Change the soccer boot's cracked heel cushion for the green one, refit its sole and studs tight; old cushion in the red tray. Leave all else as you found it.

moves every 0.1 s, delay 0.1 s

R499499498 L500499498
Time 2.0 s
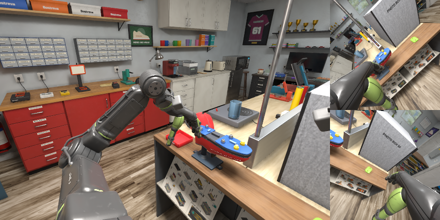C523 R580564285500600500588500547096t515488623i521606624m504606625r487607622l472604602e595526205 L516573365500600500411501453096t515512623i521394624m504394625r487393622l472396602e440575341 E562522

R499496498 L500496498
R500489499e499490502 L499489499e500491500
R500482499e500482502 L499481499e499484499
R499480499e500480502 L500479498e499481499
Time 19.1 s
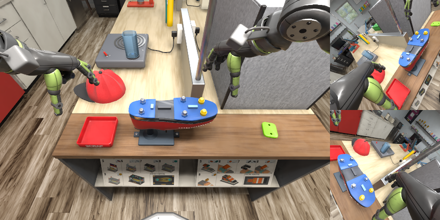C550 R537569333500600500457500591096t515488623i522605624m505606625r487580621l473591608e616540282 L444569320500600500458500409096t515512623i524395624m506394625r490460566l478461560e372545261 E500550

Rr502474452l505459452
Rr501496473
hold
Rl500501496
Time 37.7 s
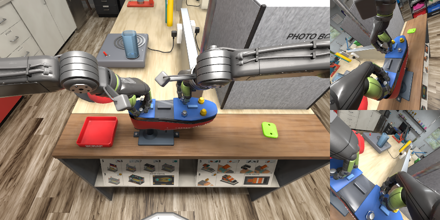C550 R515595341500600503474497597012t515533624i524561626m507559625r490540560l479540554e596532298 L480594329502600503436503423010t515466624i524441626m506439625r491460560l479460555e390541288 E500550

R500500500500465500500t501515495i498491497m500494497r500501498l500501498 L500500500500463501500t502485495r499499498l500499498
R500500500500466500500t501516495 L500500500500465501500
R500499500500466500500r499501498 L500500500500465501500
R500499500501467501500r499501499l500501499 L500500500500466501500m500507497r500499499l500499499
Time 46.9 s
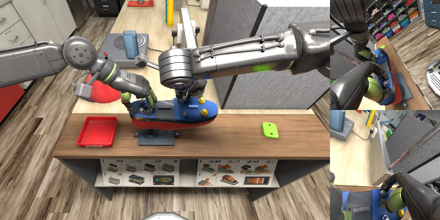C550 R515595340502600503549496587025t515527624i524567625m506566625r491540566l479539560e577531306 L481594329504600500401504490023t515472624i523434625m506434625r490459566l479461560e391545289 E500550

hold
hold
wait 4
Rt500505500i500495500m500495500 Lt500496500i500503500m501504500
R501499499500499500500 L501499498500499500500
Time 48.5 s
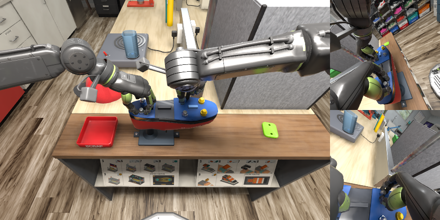C550 R515595340501600503534497594012t515534624i524561626m506559625r491540564l479539558e580531305 L481594329504600501404504474014t514468624i523440625m507438625r490459565l479461559e390544288 E500550

R501499500500466500500m500497498r499500497l501500498 L501499499500465501500t502491498i500503499m499503499r500500497l501500497e499492498
R502499500500464501500r500500497l501501498 L501500498500463501500t502490497i499504499m499504499r500500497e502506503
R501499500500462501500i499493498r500500497l501501498e534504482 L501499499500460500500t502488496i499505498m500505498l500500498
R501499500501461500500l500500498 L501499500500459500500t502487496i499506498m500507498r499500497l500500498e515503515
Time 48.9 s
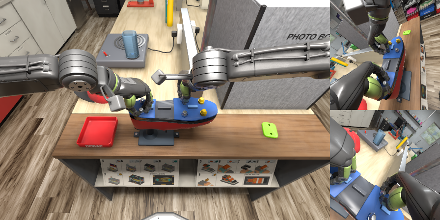C550 R515596341500600503490497599012t515533624i524561625m506559624r490540561l479540555e593533300 L480594329502600502425503434013t515466624i524439625m506437625r491459561l479461556e389541287 E500550

R501499500501462500500t500510497m500497499r500501497l500500498e522499485 L501499500500461500500t502486495i499507498m500508497l500500498
R501499500500464500500l500500498 L501499500500463500500r500499497l500499498
R500499500500465500500t500511496i498491497m500496498l500501498 L501499500500464501500i498507498m500507497r500499498l500499498
R500499500500466501500t500513496m500495498r500501499 L501499500500465501500
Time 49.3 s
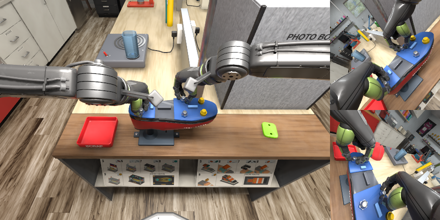C550 R515596341498600502433497574012t515533624i524561626m506559624r490541557l479540552e602533294 L481594329501600503480504402011t515466624i524440625m506439625r490459558l479460553e397542295 E500550

R500499500500467501500t500511496m500496498l500501499 L500499500500465501500
R500499500500467500500t501513496r499501499l500501499e500531506 L500499500500466501500t502485495r500499499l500499499e537496518
R500499500501466499500t501515495i498490496m500495498r499501499e495543509 L500500500500465501500e538483515
R500499500501460499500e485548514 L500500500499459501500e544467511
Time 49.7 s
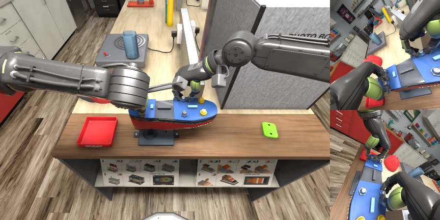C550 R515596341497600501406497534012t515534624i524561626m506559624r490542556l478542551e604541294 L481594329499600504530504405011t515466624i523440625m506439624r490458557l478459551e411541303 E500550

R499500499500453500500e473540519 L500500500499453501500e551458506
R499500499499463501500r500501500 L500499500500462501500e540466501
R499499498500482500500 L499499499500482501500
hold
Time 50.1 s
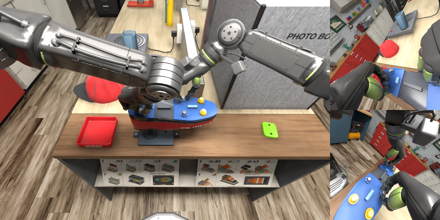C550 R515595341495600498402495480011t516534623i523562625m506559624r490543556l478542551e595555300 L481594329497600503576504435012t515466624i523440625m506439624r490458556l478459551e429526306 E500550

Rt500512496i499490497m500495498
Rt500513496 Lt502486496i499506498m500505498r499499500
Rt500506498i499495499m500497499 Lt501493498i499503499m500503499r500499500
R500499499500501500500t501500500i499500500m499500500 L499499499500501500500t500501500i500499500m500499500r500501500e500493498
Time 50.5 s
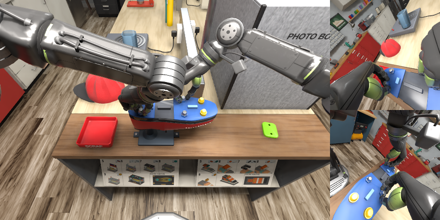C550 R515595341496600499402496478011t515534624i524561625m506559624r490543556l478542551e595555300 L481594329497600502577504436012t515466624i523440625m506439624r490458556l478459551e431525306 E500550

R500499499500505500500t501498500i499503500m500502500 L499499499500505499500t500502500i500498500m500498500r500501500e500489496
R500498499500511500500t500496500i500504500m500504500 L499498499500510499500t500503500i500496500m500496500e495489495
R500497499500521499500t500497500 L499497499500521500500
R500496499500534499500e519487488 L499497498500534500500
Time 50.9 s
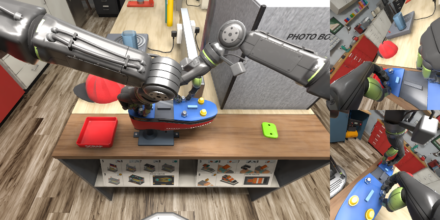C550 R515595341496600499401496490018t515531624i523565626m506563625r490543556l478542551e596555299 L481594329497600502569503428018t516469624i523437625m506436624r490458556l478459551e430521304 E500550

R500496498501541500500m500502500r500498502l500499502e521482486 L499497498500542499500t500502500i500499500r500500503l500500502
R499496497501541501500t500499500m500502500r500498503l500498504e516483488 L498497498500542499500i500499500r500501504l500501503
R499497498500539501500r500498503e508484493 L498497498500540499500t500502500i500499500l501502506e456510485
R499499499500538500500t500499500r500498503l501499504e502484498 L498499499500539499500i500499500r500501506
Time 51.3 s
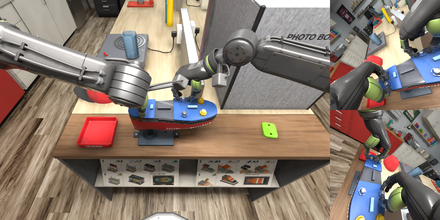C550 R515595341497600502412496546021t515529624i524566626m506565625r490541558l478540553e605549294 L481593329499600503516504401021t515471624i523435625m506435625r490459559l478459553e415521300 E500550

R499500499500539500500t500499501r500498503l501499504 L498500500500539499500m500499500l500500503
R499500498500540500500t500498501r500498503l501499504e488490509 L499500499500541499500r500500504l500500502e464510478
R499500498500541500500m500501501r500500502l500500502 L499501498500541499500r500500502l500500502
R499499498500538501500r500500502l500500502 L499500499500538499500
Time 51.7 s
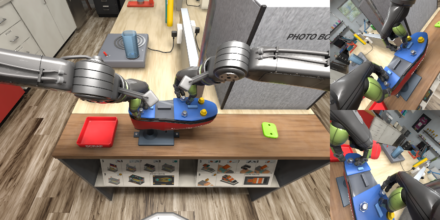C550 R516595341499600503451497587023t515528625i524566626m506566625r490539562l479539558e603543295 L481593329501600503457503410023t515472624i523434625m506434625r490460565l478461558e399525291 E500550

R499500498500534501500 L499500499500534499500r500500501
R500501499500531500500r500500502 L500500500500532499500
R500500499500531500500e472495515 L500500500500531499500
R499500499500531500500r500501501 L501499500500531499500e496519503
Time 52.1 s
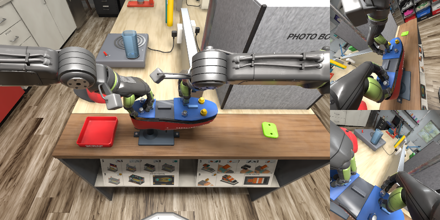C550 R515595340499600504500496600024t515527625i524566626m506567626r490539564l478539560e594542301 L481594329503600502419503442023t515472624i523434625m506434625r490460566l478461559e391528286 E500550

R499500498500531499500r500501501 L501499499501532499500e497533507
R499501498499531500500r500501501e469498512 L500500499501532500500e501541510
R500500498500523500500e477493507 L500500499501525500500e504533510
R501500499500512500500 L501500498500513500500
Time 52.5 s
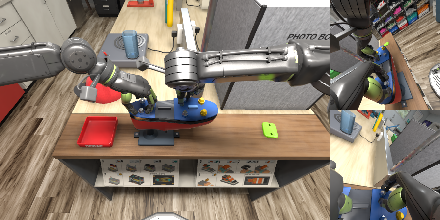C550 R515595340501600503544497590024t514527625i524566626m506567626r490540566l478539560e581540307 L481594329504600501401504483023t515472624i523434625m506434625r490460566l478461559e390540288 E500550

Re494495501 L502499498500504500500
Rt501500500 L502499499500501500500e502505502
Rt501500500
hold
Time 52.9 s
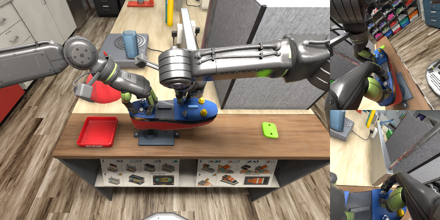C550 R515595340501600503549497587024t515527625i524566626m506567626r490540566l478539560e578538307 L481594329504600500401504491023t515472624i523434625m506434624r490460566l478461559e391545290 E500550

Lm500500501
L500499499
Rt501505500i500494500m500494500 Lt500496500i500504500m500504500
Rt500505500 Lm500505500
R500499499500499500500t500506500i500494500m500494500 L500499499500499500500i500504500m500505500
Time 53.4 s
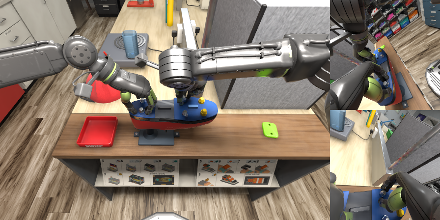C550 R515595340501600503549497587023t515528625i524565626m506565626r490540566l478539560e578538307 L481594329504600500401504491021t515471624i523435625m506435625r490460566l478461559e391545290 E500550

R500499499500498500500t500505500i500499500m500494500 L500499499500498500500t500497500i500504500m500505500
R500500498500498500500t500505499i500499499m500494499 L500499499500498500500t499497500i500504500m500499500
R501500498501497500500i499495499m500498499 L500499499500497500500t499500500i500499500m500501499
R500500498501496500500t501510497i499491498m500495497r500500498l501500498 L500499499500496500500t500494498i499502499m500505498r500500499l501500499
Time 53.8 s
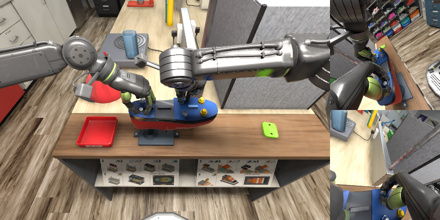C550 R515595340501600503548497588014t515532625i524562626m506560626r490540566l478539560e578538307 L481594329504600500401504489015t515468624i524439625m507438626r490460566l478461559e391545289 E500550

R500499499500493500500t501516494i498488496m500492495r500500497 L500499499501493501500t501489496i499504498m499508497r500500497l501500497
R500499499500487500500t501517494i498488496l501501497 L501499499500487501500i499505498
R501499499500477500500r500500497e520497492 L501499499500477500500t501490497i499506498r500500497
R501499499500469500500r500500497l501500497 L500499499500469500500m500506498r500500497l500500498
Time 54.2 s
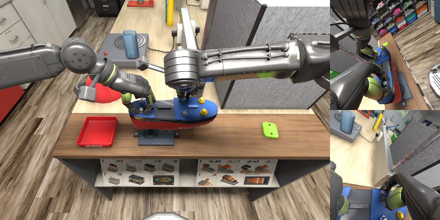C550 R515595340501600503537497593011t515534624i524561626m507559625r490540563l479539557e581538306 L481594329503600501403503477012t515467623i523439625m506439625r490460564l479461557e390544288 E500550

R501499499500466500500r500500497l500500498 L500499499500465501500l500500498
R501499500500464500500r500500497l500500498 L500500499500463501500r500500497l501499498e504496503
R501499500500463500500r500501497l500500498 L500500499500462501500t501489497m500507497r500500497l501499498
R501499500500463500500e526500483 L500499499500461500500t501487496i499507498m500508497l500499498
